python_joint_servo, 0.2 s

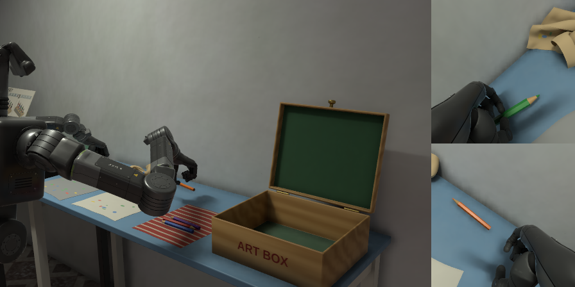R joints 49 61 -31 114 45 -85 50, 523 -355 61, 0 0 -100, 97 -26 0, 14, tips 17 26 106, 17 68 108, 6 43 74, -10 40 66, -21 39 60. L joints 90 42 -84 89 -119 57 -142, 635 181 35, 0 0 -100, -97 26 -1, 2, tips 18 -34 107, 19 -56 108, 6 -44 64, -10 -42 57, -22 -41 52. Torso joints 174. Base. Camera -765 -1268 615, 83 50 -25, 51 -86 -1
right.servo_j([0.856, 1.071, -0.543, 1.997, 0.779, -1.484, 0.873])
right.gripper.move(0.014)
right.move_thumb(0.017, 0.026, 0.106)
right.move_index(0.017, 0.068, 0.108)
right.move_middle(0.006, 0.043, 0.074)
right.move_ring(-0.010, 0.040, 0.066)
right.move_little(-0.021, 0.039, 0.060)
left.servo_j([1.571, 0.739, -1.473, 1.554, -2.085, 1.002, -2.475])
left.gripper.move(0.002)
left.move_thumb(0.018, -0.034, 0.107)
left.move_index(0.019, -0.056, 0.108)
left.move_middle(0.006, -0.044, 0.064)
left.move_ring(-0.010, -0.042, 0.057)
left.move_little(-0.022, -0.041, 0.052)
torso.move(0.174)
base.move(0.000, 0.000, 0.000)

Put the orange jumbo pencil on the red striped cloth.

right.servo_j([0.971, 0.922, -0.608, 1.884, 0.699, -1.554, 0.861])
right.move_index(0.017, 0.067, 0.108)
left.gripper.move(0.000)
left.move_thumb(0.018, -0.038, 0.105)
left.move_index(0.020, -0.051, 0.105)
left.move_ring(-0.011, -0.042, 0.058)
left.move_little(-0.021, -0.040, 0.053)
